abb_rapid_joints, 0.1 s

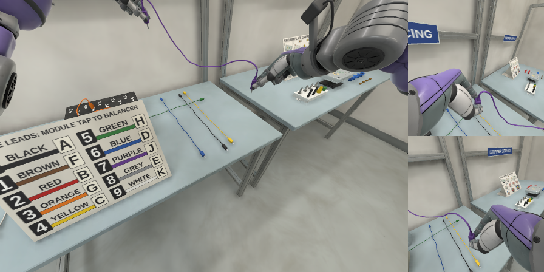R joints 132 64 -98 122 -116 56 -73, 535 -152 327, 27 59 -76, 91 -41 0, 1, tips 15 36 124, 16 58 125, 7 45 63, -10 43 56. L joints 117 29 -45 48 82 -76 28, 686 174 461, 5 -64 -77, -100 0 -7, 2, tips 15 -33 124, 16 -56 125, 7 -45 62, -10 -43 55. Torso joints 469. Base. Head 0 46. Camera 149 0 509, 70 0 -72, 0 -100 0
T_ROB_R: MoveAbsJ [131.6,64.3,-98.1,121.8,-116.0,56.1,-73.4], vmax, fine, tool0;
T_ROB_R: g_MoveTo 0.9;
T_ROB_R: Set_thumb [14.9,35.8,124.1];
T_ROB_R: Set_index [15.7,58.5,125.4];
T_ROB_R: Set_middle [6.8,45.0,62.7];
T_ROB_R: Set_ring [-9.9,42.8,55.8];
T_ROB_L: MoveAbsJ [116.7,29.3,-45.5,48.3,81.6,-76.4,28.1], vmax, fine, tool0;
T_ROB_L: g_MoveTo 2.2;
T_ROB_L: Set_thumb [15.3,-33.3,123.6];
T_ROB_L: Set_index [16.1,-55.9,125.3];
T_ROB_L: Set_middle [6.5,-45.1,62.5];
T_ROB_L: Set_ring [-9.9,-42.9,55.5];
Set_torso [468.8];
Set_base [0.0,0.0,0.0];
Set_head [0.0,45.8];

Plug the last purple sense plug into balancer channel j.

T_ROB_R: MoveAbsJ [134.1,63.1,-96.8,118.8,-109.4,58.2,-81.0], vmax, fine, tool0;
T_ROB_R: g_MoveTo 0.0;
T_ROB_R: Set_thumb [16.3,49.6,119.8];
T_ROB_R: Set_index [18.0,44.8,120.1];
T_ROB_R: Set_ring [-9.8,42.4,56.1];
T_ROB_L: MoveAbsJ [112.5,31.7,-46.2,57.5,81.0,-78.6,33.7], vmax, fine, tool0;
T_ROB_L: g_MoveTo 0.0;
T_ROB_L: Set_thumb [16.2,-47.2,119.6];
T_ROB_L: Set_index [18.4,-42.8,120.2];
T_ROB_L: Set_middle [6.5,-45.1,62.4];
T_ROB_L: Set_ring [-9.9,-42.1,56.2];
Set_base [0.2,0.2,0.0];
